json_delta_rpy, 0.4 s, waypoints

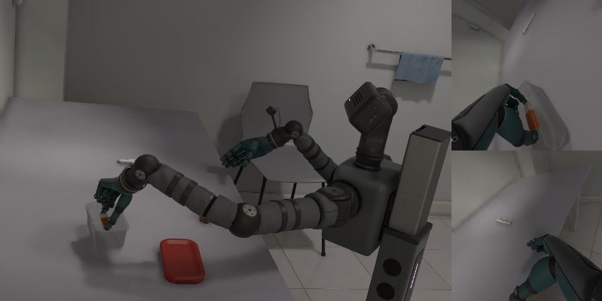R 509 -73 824, 16 81 -57, 90 -36 -26, 96, tips 15 -12 123, 21 106 124, 4 106 125, -13 107 122, -28 104 102. L 528 506 806, 23 29 -93, -82 58 -2, 39, tips 12 -8 124, 15 -80 125, 6 -45 63, -10 -43 56, -22 -42 51. Camera -399 1561 1535, 47 -81 -34, -83 -54 15

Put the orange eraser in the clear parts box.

{"right": {"position": {"x": -0.1, "y": 0.1, "z": 0.1}, "rotation": {"roll": 0.1, "pitch": -0.1, "yaw": 0.0}}, "left": {"position": {"x": 0.6, "y": 0.8, "z": -34.0}, "rotation": {"roll": -0.2, "pitch": -0.2, "yaw": -0.1}, "grip": 0.25, "thumb": {"thumb_x": 1.4, "thumb_y": -12.7, "thumb_z": -0.8}, "index": {"index_x": 0.9, "index_y": 11.6, "index_z": -1.3}, "middle": {"middle_x": 0.0, "middle_y": -0.1, "middle_z": 0.0}, "ring": {"ring_x": -0.1, "ring_y": -0.2, "ring_z": -0.1}, "little": {"little_x": 0.4, "little_y": 0.0, "little_z": -0.1}}}
